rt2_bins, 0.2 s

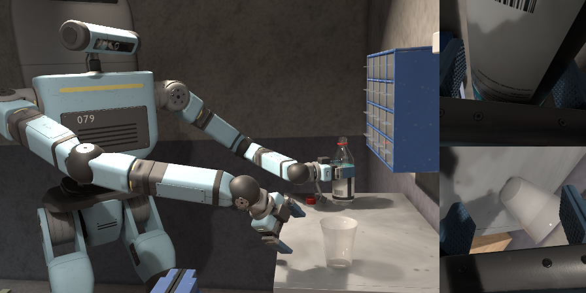R 735 238 986, 16 69 -70, -26 72 64, 94. L 511 713 1029, 36 93 0, -93 36 0, 94. Camera 1451 -439 1376, -82 55 -17, 56 83 -6

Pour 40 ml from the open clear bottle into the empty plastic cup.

0 128 128 128 128 128 128 0 128 128 128 128 128 128 109
